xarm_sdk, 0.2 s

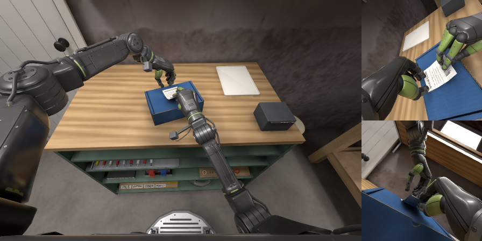R 584 18 113, 80 34 -49, 45 18 87, 0, tips 14 39 124, 23 49 125, 5 50 126, -10 43 56, -22 42 51. L 645 65 130, 6 1 -100, -43 90 -1, 20, tips 15 -29 124, 21 -64 125, 4 -65 126, -13 -65 122, -28 -68 110. Base. Head 0 52. Camera 100 0 559, 62 0 -79, 0 -100 0
right.set_servo_cartesian([583.6, 17.8, 113.3, 119.2, -0.7, 112.8])
right.set_gripper_position(0)
right.move_thumb(14.2, 39.0, 124.3)
right.move_index(23.2, 49.4, 125.4)
right.move_middle(5.4, 50.1, 125.6)
right.move_ring(-10.4, 43.1, 55.8)
right.move_little(-22.1, 42.1, 51.0)
left.set_servo_cartesian([644.7, 64.9, 129.6, -179.2, 3.1, -154.2])
left.set_gripper_position(178)
left.move_thumb(15.0, -29.2, 124.4)
left.move_index(20.9, -64.1, 125.4)
left.move_middle(4.3, -64.6, 125.8)
left.move_ring(-12.8, -64.7, 121.7)
left.move_little(-27.8, -67.5, 109.6)
base.move(0.0, 0.0, 0.0)
head.move(-0.1, 51.7)

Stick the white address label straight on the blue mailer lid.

right.set_servo_cartesian([582.7, 17.8, 109.9, 119.9, -0.4, 112.8])
right.move_thumb(14.3, 54.0, 119.3)
right.move_index(21.8, 43.7, 122.5)
right.move_middle(5.4, 44.8, 123.4)
right.move_ring(-10.6, 43.4, 55.5)
right.move_little(-21.4, 41.3, 50.7)
left.set_servo_cartesian([645.7, 61.2, 127.2, -179.1, 3.3, -154.2])
left.set_gripper_position(179)
left.move_thumb(15.1, -28.9, 124.4)
left.move_index(20.8, -64.1, 125.0)
left.move_middle(4.3, -64.5, 125.8)
left.move_little(-27.8, -67.3, 109.5)
base.move(0.0, 0.1, 0.0)
head.move(0.0, 51.6)
